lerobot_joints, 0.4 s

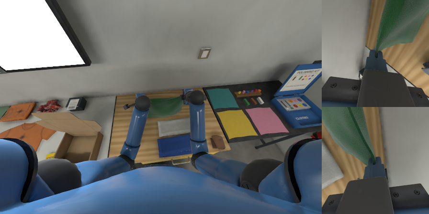R joints -6 10 122 1 -90 -91, 586 -157 1081, 66 9 -74, 74 10 67, 3. L joints -22 9 124 -28 -99 -68, 543 141 1084, 63 25 -74, -74 -12 -67, 4. Torso joints 748. Base. Head 0 56. Camera 102 0 1662, 56 0 -83, 0 -100 0
{"right_j1.pos": -6.1, "right_j2.pos": 10.0, "right_j3.pos": 122.2, "right_j4.pos": 1.0, "right_j5.pos": -90.0, "right_j6.pos": -91.0, "right_grip.pos": 3, "left_j1.pos": -22.1, "left_j2.pos": 8.6, "left_j3.pos": 124.5, "left_j4.pos": -28.2, "left_j5.pos": -98.6, "left_j6.pos": -68.4, "left_grip.pos": 4, "t1.pos": 748.5, "forward.pos": 0.0, "left.pos": 0.0, "turn_left.pos": 0.0, "pan.pos": 0.0, "tilt.pos": 56.0}

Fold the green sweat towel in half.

{"right_j1.pos": -6.0, "right_j2.pos": 9.3, "right_j3.pos": 126.8, "right_j4.pos": 1.1, "right_j5.pos": -94.1, "right_j6.pos": -91.1, "right_grip.pos": 0, "left_j1.pos": -23.6, "left_j2.pos": 8.5, "left_j3.pos": 128.6, "left_j4.pos": -29.6, "left_j5.pos": -102.7, "left_j6.pos": -69.5, "left_grip.pos": 1, "t1.pos": 748.5, "forward.pos": 0.0, "left.pos": 0.0, "turn_left.pos": 0.0, "pan.pos": 0.1, "tilt.pos": 56.0}
